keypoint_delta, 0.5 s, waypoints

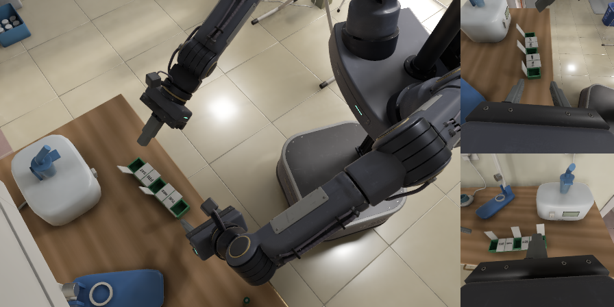R -184 764 437, -57 59 -58, -71 0 70, 0. L -55 803 266, -47 68 56, 81 8 59, 54. Camera 877, 2 88 47, 100 -2 0

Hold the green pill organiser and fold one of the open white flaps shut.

R500500500 L480563529474485504490496485
